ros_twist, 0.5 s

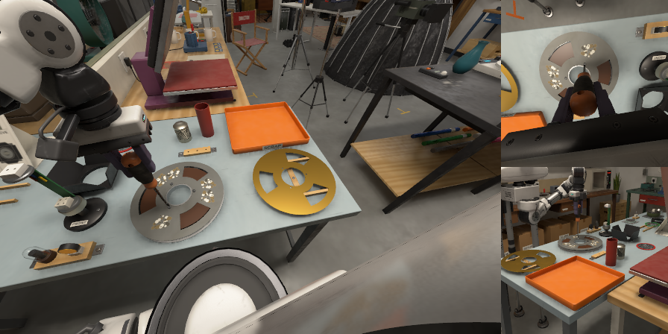R 533 106 189, 1 0 -100, 4 100 0, 31. Base. Camera 242 -28 453, 61 -23 -76, -36 -93 0

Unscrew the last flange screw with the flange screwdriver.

twist: {linear: {x: 0.001, y: 0.002, z: -0.018}, angular: {x: 0.00, y: 0.00, z: 0.97}}
gripper: {position: 0.022}
cmd_vel: {linear: {x: 0.000, y: 0.000}, angular: {z: 0.000}}
